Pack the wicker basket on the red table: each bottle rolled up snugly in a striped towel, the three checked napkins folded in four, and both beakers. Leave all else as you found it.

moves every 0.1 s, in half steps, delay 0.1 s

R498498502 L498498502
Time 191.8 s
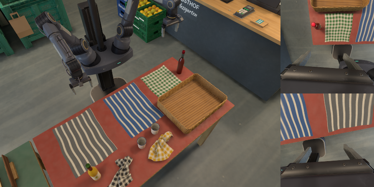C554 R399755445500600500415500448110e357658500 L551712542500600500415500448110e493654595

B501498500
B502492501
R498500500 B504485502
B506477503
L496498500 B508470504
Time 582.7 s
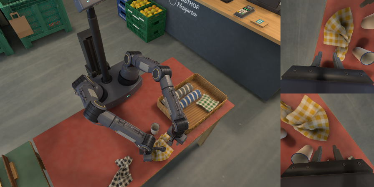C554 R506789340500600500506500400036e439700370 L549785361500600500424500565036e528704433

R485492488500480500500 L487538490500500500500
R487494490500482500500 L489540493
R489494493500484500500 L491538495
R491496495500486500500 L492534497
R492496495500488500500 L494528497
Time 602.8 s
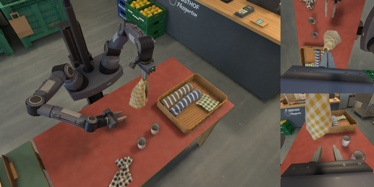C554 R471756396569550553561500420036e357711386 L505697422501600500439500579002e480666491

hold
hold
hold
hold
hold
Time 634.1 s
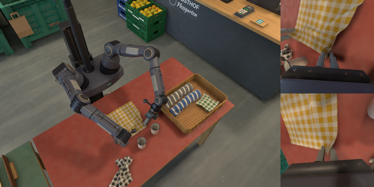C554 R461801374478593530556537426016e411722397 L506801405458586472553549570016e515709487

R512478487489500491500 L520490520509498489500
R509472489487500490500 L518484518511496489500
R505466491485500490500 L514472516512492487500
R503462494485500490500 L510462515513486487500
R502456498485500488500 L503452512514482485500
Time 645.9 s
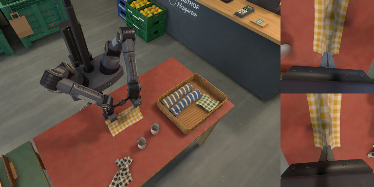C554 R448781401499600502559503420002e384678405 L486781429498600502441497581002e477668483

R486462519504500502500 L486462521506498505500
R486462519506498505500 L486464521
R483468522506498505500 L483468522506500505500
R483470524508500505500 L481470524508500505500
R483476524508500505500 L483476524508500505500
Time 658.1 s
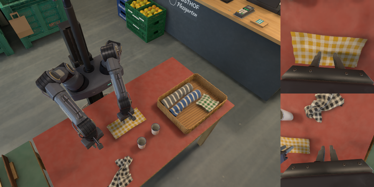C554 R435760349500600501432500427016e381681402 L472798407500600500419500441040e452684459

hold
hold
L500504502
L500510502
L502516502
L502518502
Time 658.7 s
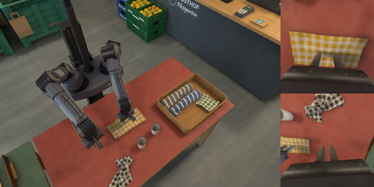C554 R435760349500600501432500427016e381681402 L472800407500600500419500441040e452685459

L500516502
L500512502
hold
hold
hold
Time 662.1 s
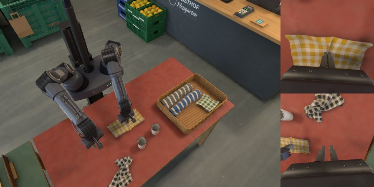C554 R435760349500600501432500427016e381681402 L472804407500600500420500441002e453688457

L500500504500500500504
L500498504
L500492504
L500484504
L500478502502500500500
L502474502
L502474502
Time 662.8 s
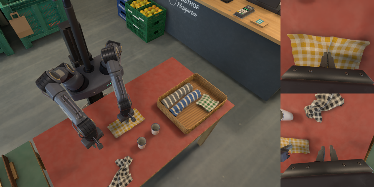C554 R435760349500600501432500427016e381681402 L472801407500600500420500441002e453686458

L500476504
L500476504
L500480502
L500486502
L500492502
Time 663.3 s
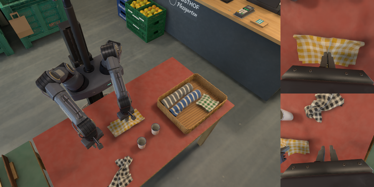C554 R435760349500600501432500427016e381681402 L472795408500600501420500441002e452683461

L500496502
hold
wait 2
L502502502
L502508502
L500514502
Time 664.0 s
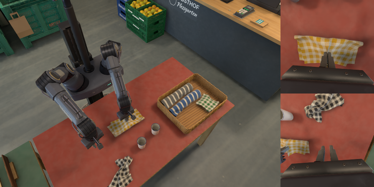C554 R435760349500600501432500427016e381681402 L473795407500600501420500441002e452683461

L500518502
L500520502
L500520500498500502500
L502520500
L502520502
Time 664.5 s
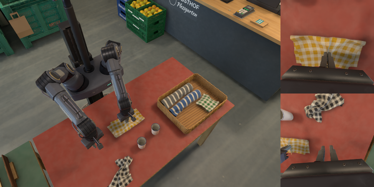C554 R435760348500600501432500427016e381681402 L473800407499600500420500441002e454686458

L500516502
L500510502
hold
L500500502
hold
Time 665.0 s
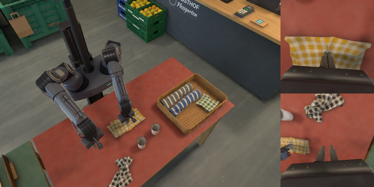C554 R435760349500600501432500427016e381681402 L473804407499600500420499441002e454688457

hold
L500498502500500500540
L502498502500500500540
L502498502500500500540
L500498502500500500540
L500500502500500500539
hold
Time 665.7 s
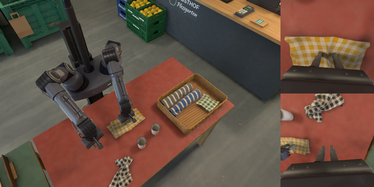C554 R435760349500600501432500427016e381681402 L473804407499600500420500441042e454688457

hold
L500498502
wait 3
L500500502
hold
L500502504
hold
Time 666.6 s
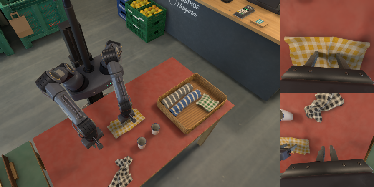C554 R435760349500600501432500427016e381681402 L473804407499600500420500441062e454688457

hold
hold
L500500502
L500502502
L502504502
hold
hold
L500504502
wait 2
L500504502498500500536
hold
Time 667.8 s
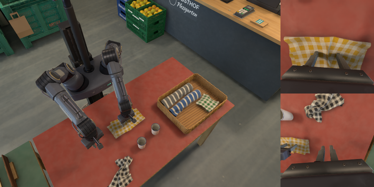C554 R435760349500600501432500427016e381681402 L473804407500600500420500441062e454688457

hold
hold
L502504504
hold
hold
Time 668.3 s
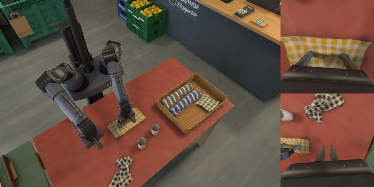C554 R434760348500600501432500427016e381681402 L473804407500600500420500441098e454688457

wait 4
L502506504
hold
L502504504
hold
hold
L501496506
L501494508
L501490506
L501488506
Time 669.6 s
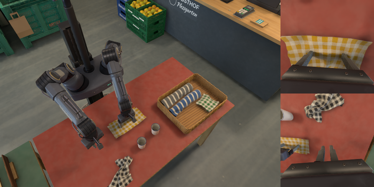C554 R435760348500600501432500427016e381681402 L473803408500600500420500441098e454687458

hold
hold
L500498502
hold
L500498502500500500468
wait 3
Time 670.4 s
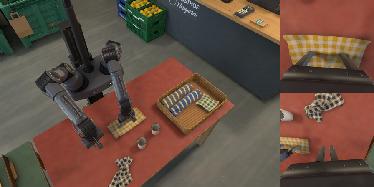C554 R435760349500600501432500427016e381681402 L473802408500600500420500441096e454686458

hold
hold
hold
hold
L500502504
L500504504
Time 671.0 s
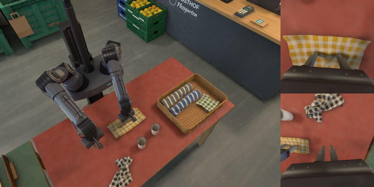C554 R435760349500600501432500427016e381681402 L473802408500600500420500441066e454686458

L500504502
L500504502500502500500
hold
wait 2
L500500502
L500504502
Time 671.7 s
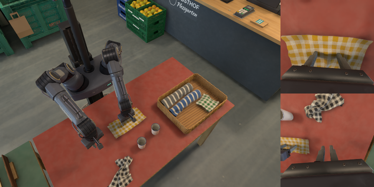C554 R435760349500600501432500427016e381681402 L473804408500600500419500441066e454687458

L502506502
L502506502
L500508502
hold
L500506502500500500500
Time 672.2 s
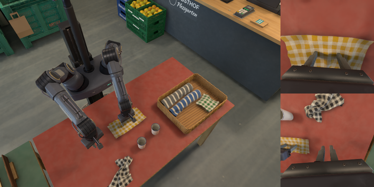C554 R435760349500600501432500427016e381681402 L473804408500600500419500441066e454688457

hold
hold
L502506504500500500495
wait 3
L500506504500500500495
hold
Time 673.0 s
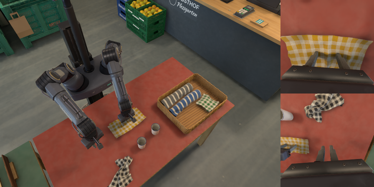C554 R435760349500600501432500427016e381681402 L473804408500600500419500441057e454688457

L500506504500500500495
hold
L500506504500500500495
hold
L500506504500500500495
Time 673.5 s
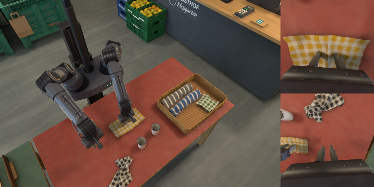C554 R435760349500600501432500427016e381681402 L473804408500600500419500441047e454688457

hold
L500506504502500500495
hold
L502506504500500500495
hold
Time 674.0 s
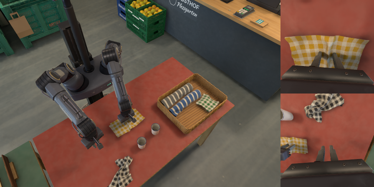C554 R435760349500600501432500427016e381681402 L473804408500600500419500441033e454688457

L501506506500500500495
hold
L500506504500500500495
hold
L500506504502500500495
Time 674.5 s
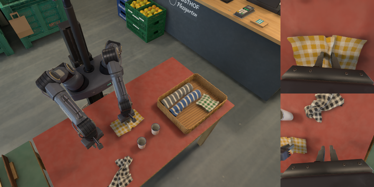C554 R435760349500600501432500427016e381681402 L473804408500600500419500441024e454688457

hold
L500506504500500500495
hold
L499506506500500500495
hold
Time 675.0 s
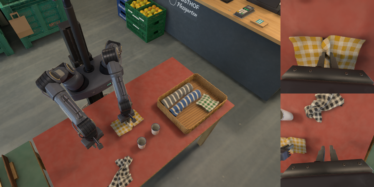C554 R435760349500600501432500427016e381681402 L473804408500600500419500441010e454688457

L500506504500500500497
hold
L499506506500500500497
hold
hold
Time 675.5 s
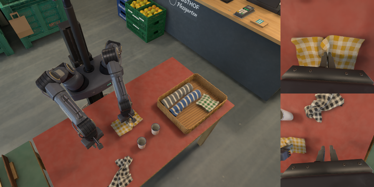C554 R435760349500600501432500427016e381681402 L473804408500600500419500441003e454687457

hold
hold
L500506504502500500505
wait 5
L500498504
L500496504
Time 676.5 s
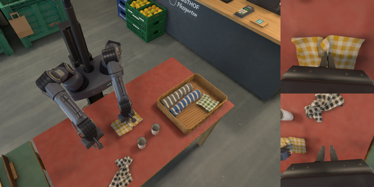C554 R435760349500600501432500427016e381681402 L473804408500600500419500441003e454688457

L502486504500498500500
L502474504
L500464504
L500460504
L502456502
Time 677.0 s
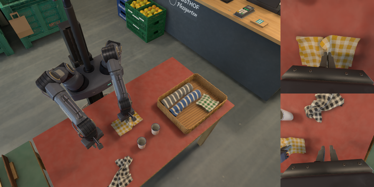C554 R435760349500600501432500427016e381681402 L473798408500600500419500441003e453683460

L502458502500498500500
L500458500
L500460502
L504460502
L506460503
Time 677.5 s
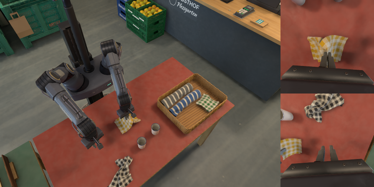C554 R435760349500600501432500427016e381681402 L473788408500600500420500440003e452678464

L508458503
L508460503
L508460503
L510460501
L510458501
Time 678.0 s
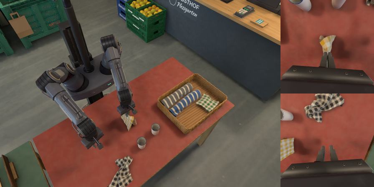C554 R435760349500600501432500427016e381681402 L475777408500600500420500440003e453673469

L510462503
L510466503
L508470501
L506478501
L504486502
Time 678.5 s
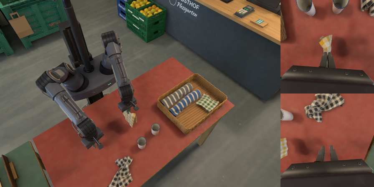C554 R435760349500600501432500427016e381681402 L478767408500600500420500440003e454670473

L502492504
hold
hold
hold
hold
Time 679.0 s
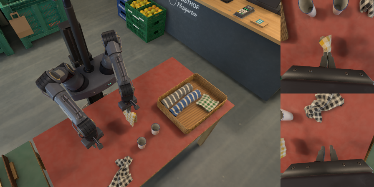C554 R435760349500600501432500427016e381681402 L478766408500600500420500440003e454670473

hold
L500500504
hold
hold
L506494503
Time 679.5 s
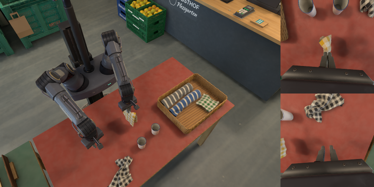C554 R435760349500600501432500427016e381681402 L478766408500600500420500440003e454670473

L514490504
L521482506
L529474507
L537466508
L545462509
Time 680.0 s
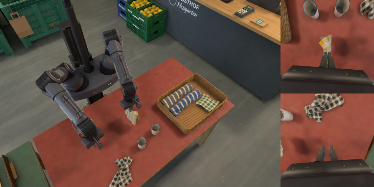C554 R435760349500600501432500427016e381681402 L483761409500600500420500440003e457668475

L547460511
L547462511
L549466510
L553472510e520504500
L557480512e522508498
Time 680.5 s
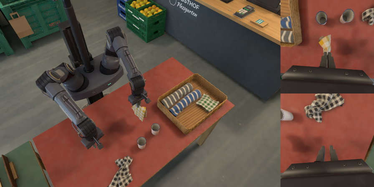C554 R435760349500600501432500427016e381681402 L495752411500600500420500440003e462668477

L557488512e528512497
L559492513e530514497
R500498502 L559494513e531514495
L561496513498498500500e533518494
L559496513e533520494
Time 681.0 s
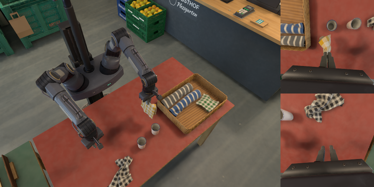C554 R435760349500600501432500427016e381681402 L511749414500600500420500440003e470670477

L561496513e535522492
L561494511
L559496513
L557496512
L553496512
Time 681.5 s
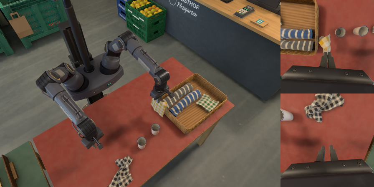C554 R435760349500600501432500427016e381681402 L530748417500600500420500439003e481676476

L543496509
L529496507
L517498506
L508498503
hold
